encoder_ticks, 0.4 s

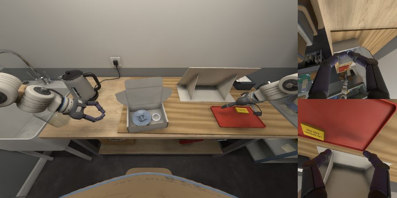R joints 93 65 -110 80 -50 -3 4, 481 -517 96, 39 -2 -92, -18 98 -9, 84, tips 0 -51 146, 0 50 147. L joints 58 66 -54 126 -66 -4 -32, 374 234 169, 30 -51 -81, 95 16 26, 0, tips 0 9 144, 0 -7 145. Torso joints 626. Base. Head 0 48. Camera 95 -1 593, 67 0 -75, 0 -100 0
3106,2790,792,2960,1474,2012,2096,84,0,-51,146,0,50,147,2706,2797,1434,3483,1297,1999,1689,0,0,9,144,0,-7,145,626,0,0,2048,2049,2595

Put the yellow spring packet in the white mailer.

3051,2809,783,2752,1589,2124,2106,84,0,-50,146,0,50,147,2704,2797,1433,3482,1299,1997,1686,0,0,-12,132,0,21,126,627,0,0,2048,2050,2594
